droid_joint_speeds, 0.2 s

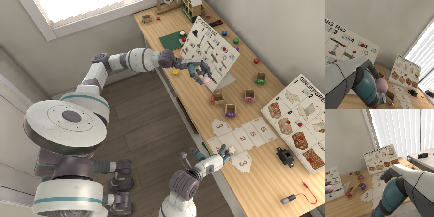R joints 75 27 -22 133 47 -88 77, 657 -3 986, 6 74 -67, 100 -7 1, 119, tips 21 -14 152, 30 130 154, 6 130 155. L joints 21 68 21 118 71 -32 72, 719 438 939, 49 -75 -45, -85 -52 -6, 28, tips 21 -23 153, 22 -88 154, 9 -55 79. Torso joints 281. Base. Camera 511 -339 1915, -4 53 -85, 99 -6 -9

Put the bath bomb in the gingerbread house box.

[0.02, 0.00, 0.00, 0.00, 0.01, -0.01, 0.01, 0.00, 0.000, 0.000, 0.000, 0.000, 0.000, 0.000, 0.000, 0.000, 0.000, 0.60, 0.24, -0.84, 0.05, -0.34, 0.20, 0.46, 0.89, 0.000, 0.000, 0.000, 0.000, 0.000, 0.000, 0.000, 0.000, 0.000, -0.006, 0.000, 0.000, 0.00]
